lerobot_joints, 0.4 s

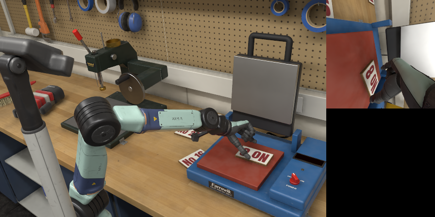R joints 125 23 57 102 -53 16 -18, 133 -596 1019, -35 -57 -74, 86 -52 0, 59, tips 15 -5 124, 15 95 127, 6 44 69, -10 40 61, -22 40 55. Camera -833 -266 1764, 88 -3 -48, -10 -99 -11
{"j1.pos": 124.8, "j2.pos": 22.6, "j3.pos": 56.8, "j4.pos": 101.5, "j5.pos": -53.1, "j6.pos": 16.4, "j7.pos": -18.1, "grip.pos": 62, "thumb_x.pos": 14.5, "thumb_y.pos": -4.7, "thumb_z.pos": 124.2, "index_x.pos": 14.9, "index_y.pos": 95.0, "index_z.pos": 126.7, "middle_x.pos": 6.2, "middle_y.pos": 44.2, "middle_z.pos": 68.8, "ring_x.pos": -9.6, "ring_y.pos": 40.4, "ring_z.pos": 61.1, "little_x.pos": -21.6, "little_y.pos": 40.0, "little_z.pos": 55.4}

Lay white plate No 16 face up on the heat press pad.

{"j1.pos": 149.0, "j2.pos": 27.4, "j3.pos": 90.6, "j4.pos": 110.7, "j5.pos": -43.9, "j6.pos": 19.1, "j7.pos": -38.5, "grip.pos": 60, "thumb_x.pos": 15.1, "thumb_y.pos": -4.1, "thumb_z.pos": 124.3, "index_x.pos": 14.8, "index_y.pos": 98.2, "index_z.pos": 125.5, "middle_x.pos": 6.2, "middle_y.pos": 43.3, "middle_z.pos": 73.6, "ring_x.pos": -9.7, "ring_y.pos": 40.5, "ring_z.pos": 64.8, "little_x.pos": -21.6, "little_y.pos": 39.9, "little_z.pos": 58.2}
